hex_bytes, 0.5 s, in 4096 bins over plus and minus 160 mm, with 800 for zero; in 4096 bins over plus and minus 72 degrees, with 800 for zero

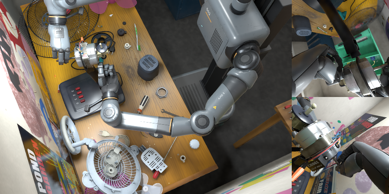R -280 986 555, -18 94 -29, 22 -24 -94, 1, tips 17 36 123, 24 54 124, 6 53 124, -14 43 56. L -142 1017 565, -26 -60 76, -16 -75 -64, 0, tips 17 -39 107, 24 -50 109, 6 -45 65, -13 -42 58. Base. Camera 1384, 3 93 38, 100 -4 0

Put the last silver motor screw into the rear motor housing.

800800800800800800FF480080080080080080080080080080080080082782280B80E80C810FFF800800800800800800800800800800800800800800800
